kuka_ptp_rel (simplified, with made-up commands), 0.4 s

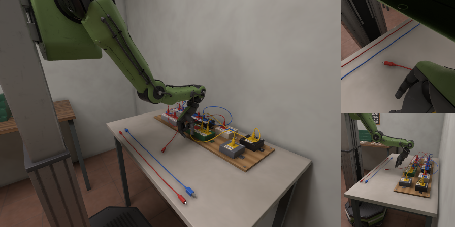R joints 27 1 59 -113 -101, 424 -212 879, -26 -60 -76, -41 78 -47, 13, tips 15 27 124, 15 67 125, 6 44 74, -10 40 66. Torso joints 866. Base. Camera -108 -682 1258, 62 70 -36, 74 -67 -2

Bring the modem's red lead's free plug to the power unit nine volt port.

PTP_REL {A1 10.94, A2 -3.56, A3 -23.01, A4 -1.03, A5 -9.98}
GRIP(13.7)
